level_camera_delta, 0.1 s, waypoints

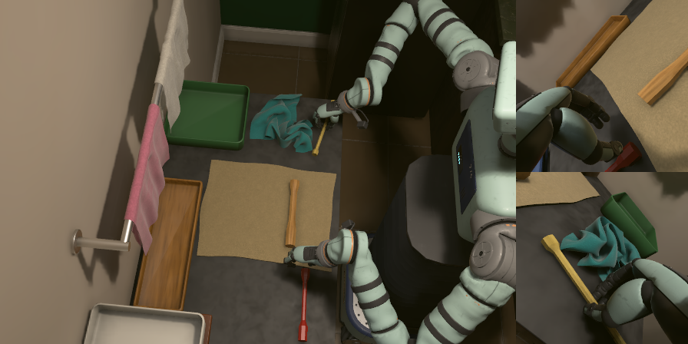R 220 1458 920, 0 100 0, -99 0 13, 4, tips 17 29 104, 18 47 105, 4 45 104. L 134 1403 475, 0 100 1, 100 0 -9, 29, tips 13 -19 104, 18 -60 105, 4 -60 105. Base. Camera 1471, 1 89 46, 100 -2 0

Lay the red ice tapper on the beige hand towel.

R499499500500500500496t501510497i499494498m499497499 L508500447498505500499t500499500m500500500 B501500500
